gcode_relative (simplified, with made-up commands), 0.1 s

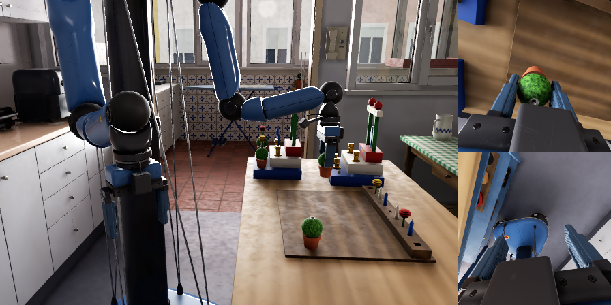R 480 -216 166, 0 0 -100, 0 -100 0, 94. L 349 482 140, 1 0 -100, 84 -54 1, 51. Base. Camera 1123 -431 495, -80 54 -27, 56 83 0

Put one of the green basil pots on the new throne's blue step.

T2 G91 G1 X-14.4 Y19.6 Z1.3 A0.0 B0.0 C0.0 S47.9
